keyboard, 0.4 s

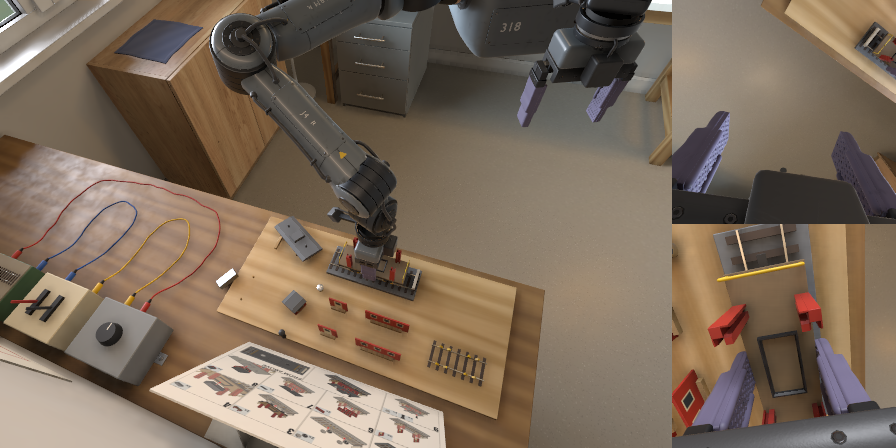R 21 751 394, 1 100 0, 37 -1 93, 53. L 309 410 459, 0 100 0, -100 0 -1, 94. Base. Camera 1611, -7 83 56, 100 9 0

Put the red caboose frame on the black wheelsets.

R> a1 f9 z15
